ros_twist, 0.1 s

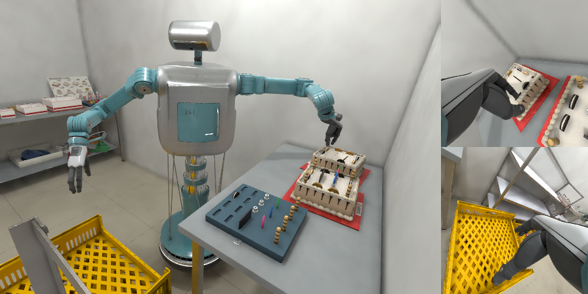R 325 -465 34, 0 0 -100, 100 0 0, 96, tips 15 -12 123, 21 106 124, 4 106 125. L 331 581 174, 1 0 -100, 34 -94 0, 9, tips 15 -30 124, 15 -64 125, 7 -43 74. Base. Camera 1135 -107 506, -90 20 -38, 19 98 5

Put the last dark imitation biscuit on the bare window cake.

right_twist: {linear: {x: 0.000, y: 0.000, z: 0.000}, angular: {x: 0.00, y: 0.00, z: 0.00}}
right_gripper: {position: 0.096}
right_thumb: {thumb_x: 0.000, thumb_y: 0.000, thumb_z: 0.000}
right_index: {index_x: 0.000, index_y: 0.000, index_z: 0.000}
right_middle: {middle_x: 0.000, middle_y: 0.000, middle_z: 0.000}
left_twist: {linear: {x: 0.053, y: -0.223, z: -0.012}, angular: {x: -0.01, y: 0.01, z: -0.64}}
left_gripper: {position: 0.009}
left_thumb: {thumb_x: 0.000, thumb_y: 0.000, thumb_z: 0.000}
left_index: {index_x: 0.000, index_y: 0.000, index_z: 0.000}
left_middle: {middle_x: 0.000, middle_y: 0.000, middle_z: 0.000}
cmd_vel: {linear: {x: 0.000, y: 0.000}, angular: {z: 0.00}}
